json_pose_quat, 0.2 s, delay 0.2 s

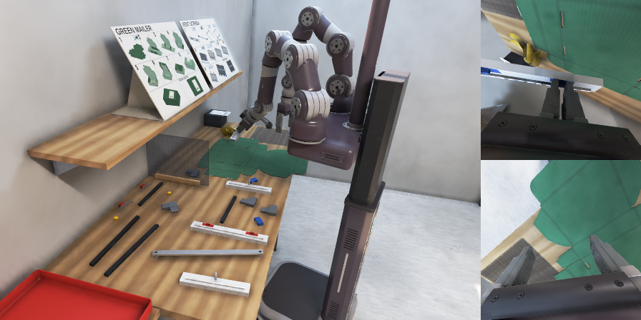R 294 -200 148, 0 0 -100, 19 98 0, 94. L 475 -83 142, 66 -31 -68, 0 91 -42, 11. Base. Camera -257 1183 681, 45 -78 -44, -86 -51 4
{"right": {"position": [0.294, -0.200, 0.148], "rotation": [0.000, 0.096, 0.995, 0.000], "gripper": 0.094}, "left": {"position": [0.475, -0.083, 0.142], "rotation": [0.346, -0.077, 0.914, -0.198], "gripper": 0.011}, "base": [0.000, 0.000, 0.000]}

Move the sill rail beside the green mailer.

{"right": {"position": [0.295, -0.201, 0.148]}, "left": {"position": [0.446, -0.028, 0.123], "rotation": [0.351, -0.097, 0.925, -0.110], "gripper": 0.000}}
